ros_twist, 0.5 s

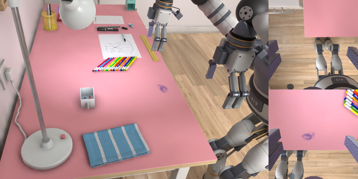R 479 -223 974, 14 0 -99, 0 -100 0, 114. L 390 155 1015, 3 0 -100, 0 -100 0, 120. Camera 753 612 1413, -20 -76 -62, -98 19 8

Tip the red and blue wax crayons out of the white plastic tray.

right_twist: {linear: {x: 0.165, y: 0.068, z: -0.097}, angular: {x: 0.00, y: -0.54, z: 0.01}}
right_gripper: {position: 0.109}
left_twist: {linear: {x: 0.014, y: 0.170, z: -0.008}, angular: {x: 0.00, y: -0.14, z: 0.00}}
left_gripper: {position: 0.120}
